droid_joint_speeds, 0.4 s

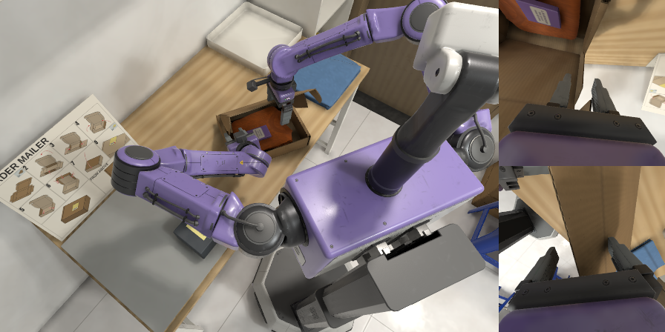R joints 124 6 49 93 -33 -68 172, 477 -2 1012, 0 0 -100, 100 -1 0, 94. L joints 98 45 45 134 -148 -92 148, 474 156 953, 85 0 -53, -2 100 -2, 40. Torso joints 821. Base. Camera -90 322 1867, 43 -16 -89, -38 -92 -1

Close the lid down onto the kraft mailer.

[0.00, 0.01, 0.00, 0.00, 0.00, 0.00, -0.01, 0.00, 0.83, 0.77, -0.60, 0.06, 0.33, 1.01, -1.21, 0.67, 0.000, 0.000, 0.000, 0.000]
